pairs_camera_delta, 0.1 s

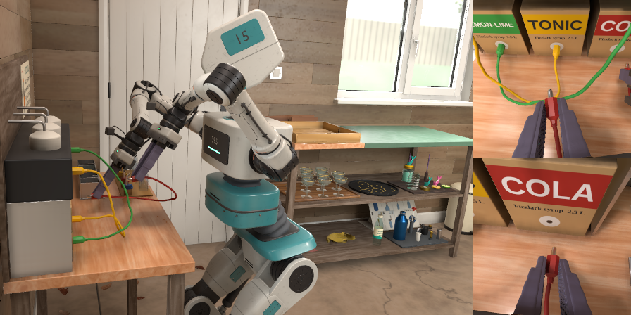R -455 118 1491, -55 83 -7, -36 -15 92, 17. L -295 54 1365, -53 84 -10, -53 -23 81, 17. Base. Camera 551, 6 -97 -23

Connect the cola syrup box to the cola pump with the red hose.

R: position x=-8 y=+8 z=-11 rotation rx=+3.3 ry=-0.2 rz=+1.6 grip=-17 | L: position x=-34 y=-29 z=-27 rotation rx=-0.8 ry=+5.0 rz=+1.5 grip=-17 | base forward=+0 left=+0 turn_left=+0.0
